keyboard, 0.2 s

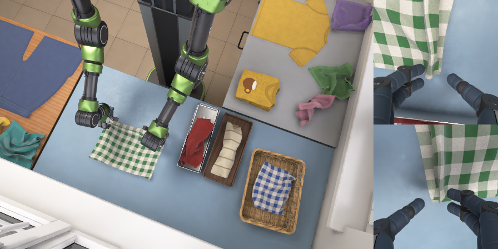R -393 1218 312, -3 100 -7, -35 -7 -93, 32, tips 0 -25 145, 12 24 147, -12 24 147. L -117 1217 218, -3 100 -7, 35 7 93, 33, tips 0 25 146, 12 -24 147, -12 -24 147. Base. Camera 1268, 1 97 23, 100 -1 0

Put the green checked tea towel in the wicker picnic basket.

R> r15 k2 j1 z2 thumb 0 -1 0 L> r15 k2 j1
